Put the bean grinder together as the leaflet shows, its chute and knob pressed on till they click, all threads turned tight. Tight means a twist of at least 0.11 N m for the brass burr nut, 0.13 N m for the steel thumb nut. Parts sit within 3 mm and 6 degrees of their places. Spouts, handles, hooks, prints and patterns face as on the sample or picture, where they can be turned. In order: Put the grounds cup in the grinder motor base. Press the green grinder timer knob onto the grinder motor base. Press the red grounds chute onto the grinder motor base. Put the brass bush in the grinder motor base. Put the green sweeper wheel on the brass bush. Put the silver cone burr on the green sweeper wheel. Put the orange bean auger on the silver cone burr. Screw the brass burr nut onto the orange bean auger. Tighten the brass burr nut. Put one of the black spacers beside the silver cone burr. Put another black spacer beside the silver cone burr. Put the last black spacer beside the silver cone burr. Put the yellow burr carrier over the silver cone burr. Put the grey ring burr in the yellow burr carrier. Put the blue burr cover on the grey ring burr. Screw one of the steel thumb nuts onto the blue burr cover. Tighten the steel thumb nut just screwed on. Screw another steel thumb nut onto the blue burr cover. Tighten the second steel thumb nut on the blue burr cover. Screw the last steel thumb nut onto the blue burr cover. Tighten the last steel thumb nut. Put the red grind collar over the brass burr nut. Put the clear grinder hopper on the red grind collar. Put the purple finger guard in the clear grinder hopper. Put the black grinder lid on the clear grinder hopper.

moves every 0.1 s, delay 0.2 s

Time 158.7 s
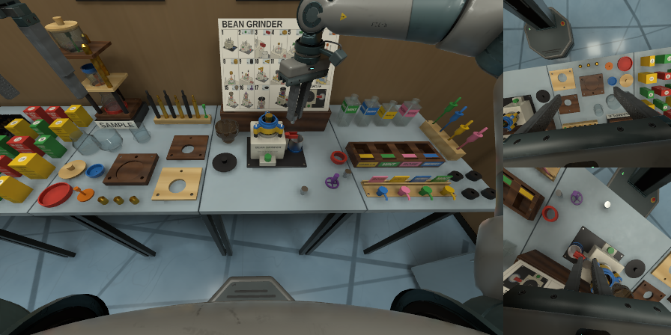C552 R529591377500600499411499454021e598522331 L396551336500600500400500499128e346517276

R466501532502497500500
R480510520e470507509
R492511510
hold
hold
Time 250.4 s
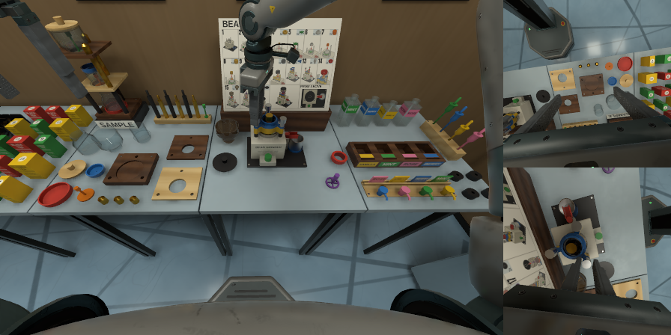C552 R503596373500600500473500404028e566493326 L396551336500600500400500499128e347516276

R501499499500422500500
R501499499501421500500e515525512
R501499499501420501500
R501499499501420501500
R501499499500420500500
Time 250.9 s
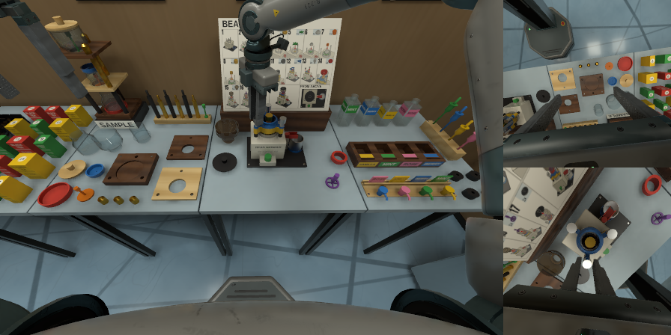C552 R503596373500600500559500420028e572501329 L396551336500600500400500499128e346516276

R502500499500420500500e508522509
R501500499500420500500
R501499499500420500500
R501499499501420501500
R501499499501421501500
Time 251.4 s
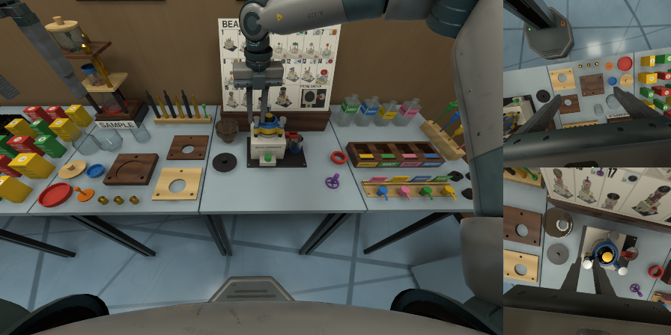C552 R503597373500600500596500529028e577511333 L396551336500600500400500499128e346517276

R502500499500422500500e504519506
R501500499500423500500
R501499499500424500500
R501499498500424500500
R501499499501424500500e502515504
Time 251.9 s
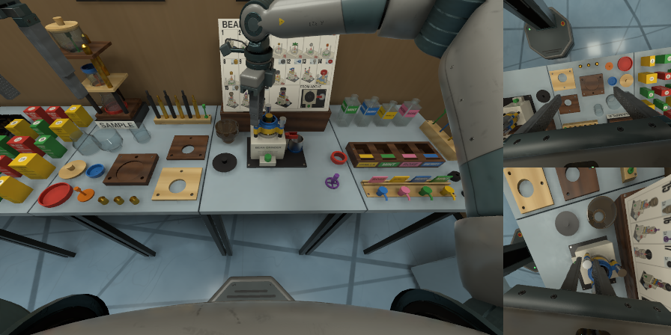C552 R503597373500600500529500596028e579517335 L396551336500600500400500499128e346517276

R501499499500424500500
R501499499500424500500
R501499499500424500500e500513503
R501500499500424500500
R501499499500424500500
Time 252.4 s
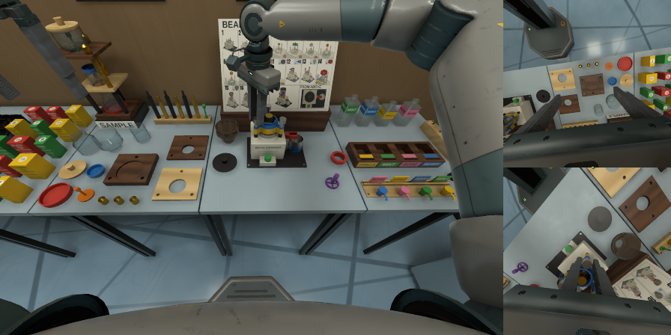C552 R503597373500600500431500572028e581523337 L396552336500600500400500499128e346517276

R501499498500424500500
R501499499500425501500e500512503
R502499499501434501500
R501500499501446500488
R501500499501465500500
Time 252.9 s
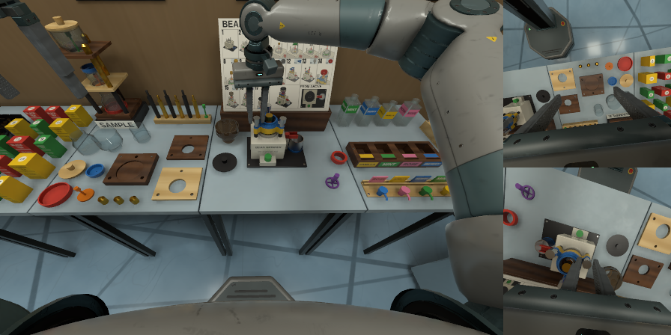C552 R503596373500600500403500476028e581528338 L396551336500600500400500499128e346516276

R501499499500481500500
hold
R501499499500499500493
R501499499500515500504
R501499499500535500500
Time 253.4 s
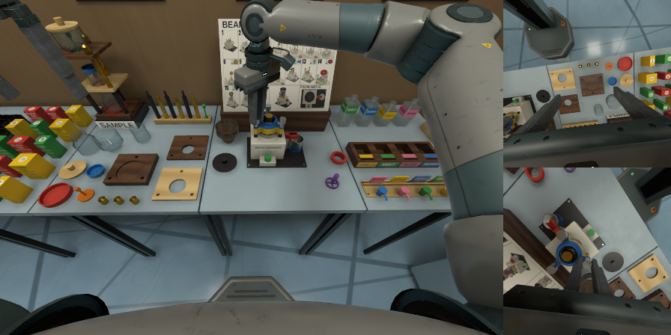C552 R503597373499600500426500432021e582530338 L396552336500600500400500499128e346517276

R501499499500555500500e497492499
R501499499500566500500
R501499499500572500500
R501499499499574500500
R501499499499575500500e496489498
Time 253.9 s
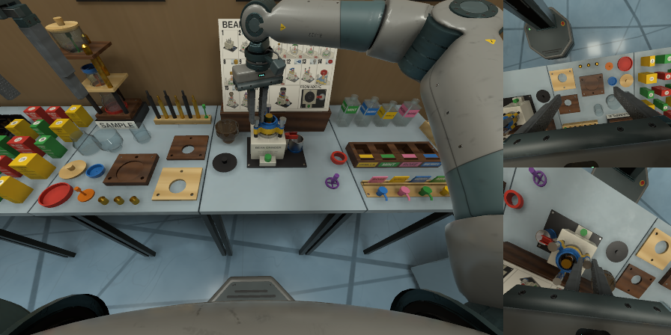C552 R503597373500600500401500484021e582527338 L396552336500600500400500499128e346517276

R501499499499575500500
R501499499500576500500
R501499499500576500500
R501499499500576500500e495487497
R501499499500577500500
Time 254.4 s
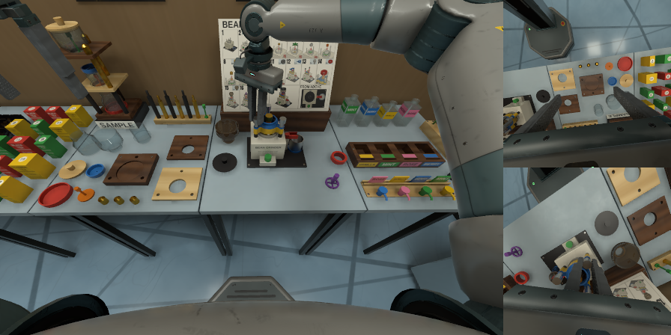C552 R503597373500600500429500570021e581524337 L396552336500600500400500499128e346517276

R501499499499578500500
R501499499499579500500e493484496
R501499498499579500500
R501499498500579500500
R501499498500579500500
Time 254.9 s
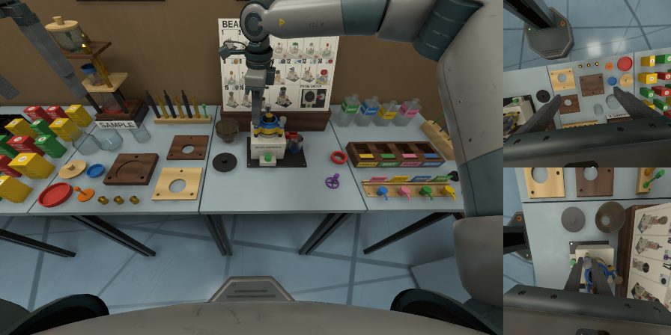C552 R503597373500600500528500596021e580518335 L396551336500600500400500499128e346517276

R501499498500579500500
R501499498499579500500e489482495
R501499498499580500500
R501499498499580500500
R501499498499580500500
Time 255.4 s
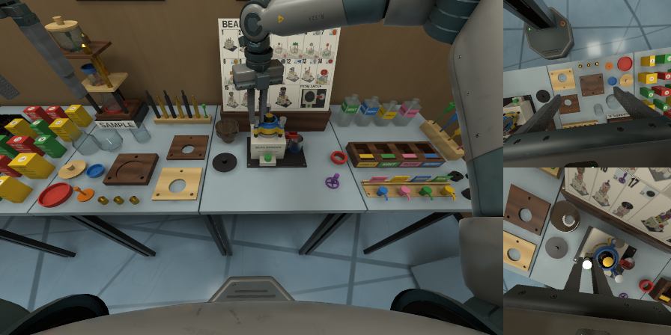C552 R503597373500600500600500508021e576508332 L396551336500600500400500499128e346516276

R501499498499579500500
R501499498499579500500e482479491
R501499498500579500500
R501499498500579500500
R501499498499573500500
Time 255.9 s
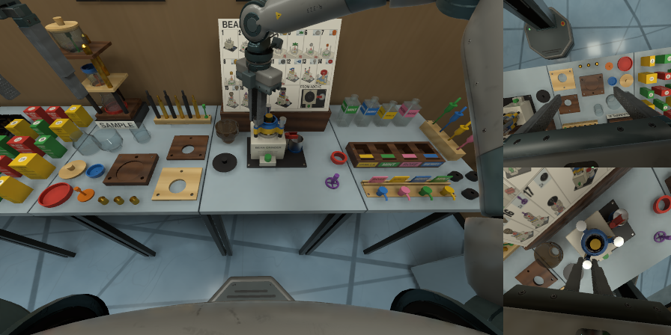C552 R503597373499600500561500421021e572502330 L396552336500600500400500499128e346517276

R501499498499561500500
R501499498499543500500
R501499499499525500500
hold
hold
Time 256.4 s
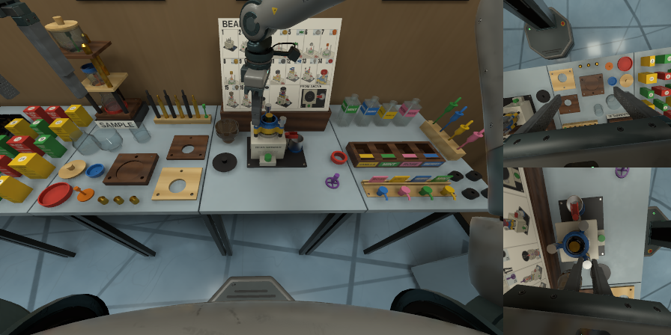C552 R504597373499600500469500405021e565492325 L396551336500600500400500499128e346516276

hold
R500499498500500500500
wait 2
R501499498500500500510
R501499498500500500507
R501499499
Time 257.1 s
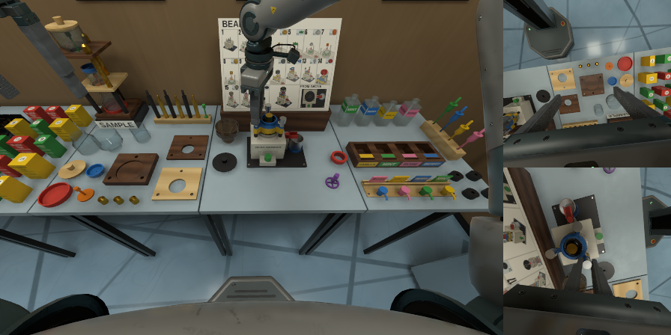C552 R503597373499600500463500407021e565492325 L396551336500600500400500499128e346516276

hold
R501499500500498500500
R501499499500482500500
R501499499500462500500
R501499498500443500500
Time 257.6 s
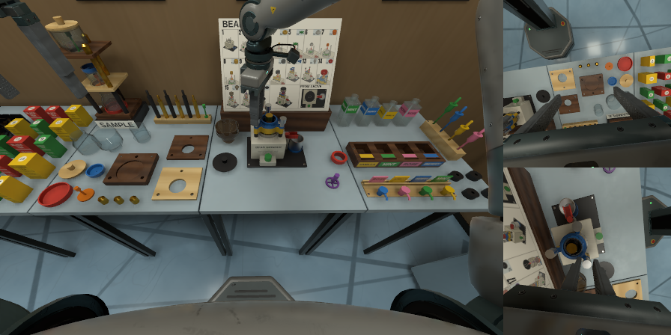C552 R503597373499600500464500407028e565492325 L396551336500600500400500499128e347516276

R502499499500431500500
R502500499501425500500
R502499499501422500500
R501499499501421500500
R501499499500421500500
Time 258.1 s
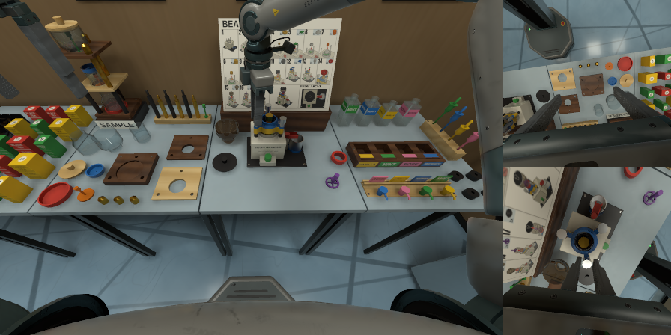C552 R503597373500600500535500406028e570499329 L396551336500600500400500499128e346516276

R501499499500421500500e510524510
R501500499500421500500
R501500499500421501500
R501500499500421501500e507521507
R501499499500421501500
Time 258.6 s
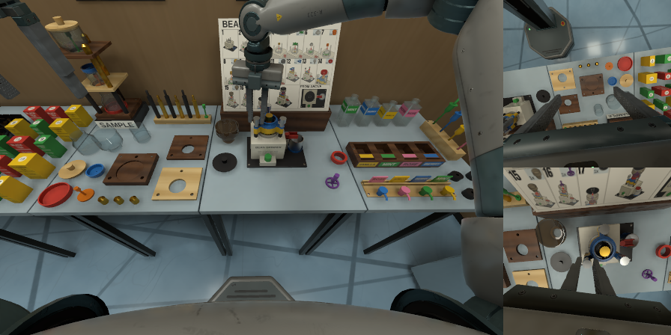C552 R503597373500600500599500488028e576508332 L396551336500600500400500499128e346516276

R501499499501420500500
R501499499501420500500
R501499499501420500500e503518506
R502499499500422500500
R502499499500423500500
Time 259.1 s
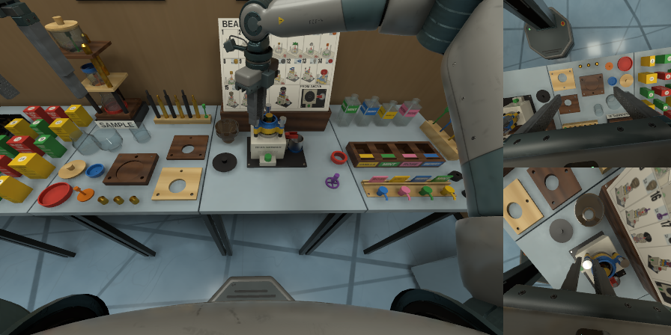C552 R503597373500600500545500589028e579517335 L396551336500600500400500499128e346516276

R501499499500424500500
R501499499500424500500e501515504
R501499499500424500500
R501500499500424500500
R501500499500424500500
